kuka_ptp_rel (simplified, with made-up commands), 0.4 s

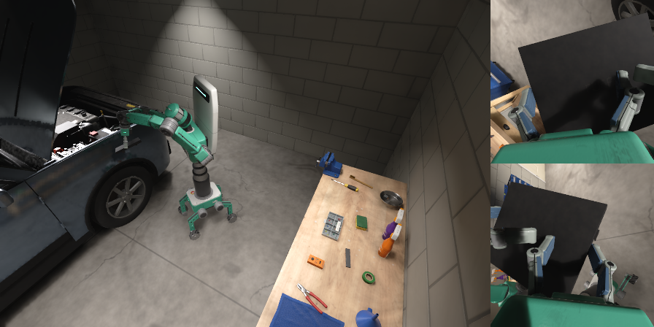R joints 109 42 101 101 -65 -57 62, 524 -81 1161, 27 75 -60, 14 -65 -75, 58. L joints 150 -5 49 64 -39 -89 41, 525 42 1210, 27 21 -94, -4 -97 -23, 116. Torso joints 224. Base. Camera 446 1688 2211, -37 -67 -64, -87 49 0

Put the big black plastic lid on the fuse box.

R: PTP_REL {A1 -0.51, A2 0.29, A3 0.12, A4 -0.48, A5 0.39, A6 -0.11, A7 -0.90}
R: GRIP(55.9)
L: PTP_REL {A1 -0.82, A2 -0.87, A3 -0.10, A4 -1.58, A5 -0.03, A6 -0.53, A7 -0.36}
SET_base({forward 14.0, left -7.2, turn_left -2.03})
